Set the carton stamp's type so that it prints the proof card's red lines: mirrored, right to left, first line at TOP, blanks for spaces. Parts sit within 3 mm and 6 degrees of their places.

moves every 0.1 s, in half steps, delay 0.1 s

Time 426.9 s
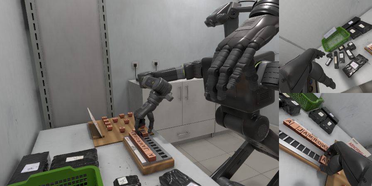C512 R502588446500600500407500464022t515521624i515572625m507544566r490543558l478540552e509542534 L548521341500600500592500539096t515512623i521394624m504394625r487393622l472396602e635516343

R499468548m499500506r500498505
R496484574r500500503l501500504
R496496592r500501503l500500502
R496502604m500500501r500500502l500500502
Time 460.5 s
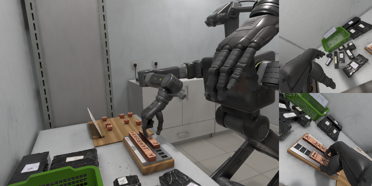C512 R510583431500600500407500463022t515521624i515573625m507543572r490541563l479540557e509536514 L548521341500600500592500539096t515512623i521394624m504394625r487393622l472396602e635516343

R469498619e501492620
R469498619r500500501e511490622
R471500619502502498500e521494624
R469498621m500500501l501499501e531494625
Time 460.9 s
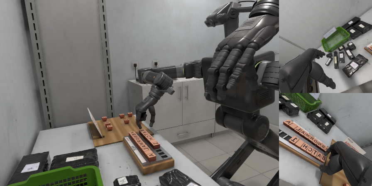C512 R503584454500600500407500464023t515520625i515573625m507544573r490540566l478540559e509536538 L548521341500600500592500539096t515512623i521394624m504394625r487393622l472396602e635516343

R469498621500504500500e541494623
R469498621e553494621
R469496619500502500500e563490617
R469498621500502500500e572486610
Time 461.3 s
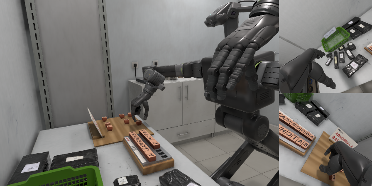C512 R497584478500600500406500466023t515520625i515573625m507543574r490540566l479539560e517534563 L548520341500600500592500539096t515512623i521394624m504394625r487393622l472396602e635516343

R469500621
R469500619500504500500
R469498619
R469498619
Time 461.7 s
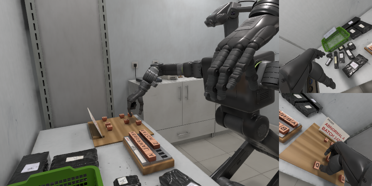C512 R490584501500600500405500468023t515520625i515573625m507543574r490540566l479539560e532532585 L548520341500600500592500539096t515512623i521394624m504394625r487393622l472396602e635516343

R469498621500502500500
R471500619500504500500
R471504615
R476522597
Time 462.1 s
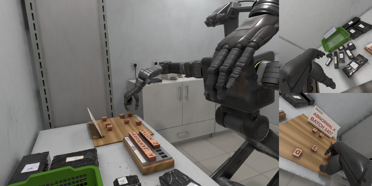C512 R484584525500600500405500469023t515520625i515573625m507543574r490540566l479539560e548530598 L548520341500600500592500539096t515512623i521394624m504394625r487393622l472396602e635516343

R480536574
R491530540
R496514514
hold
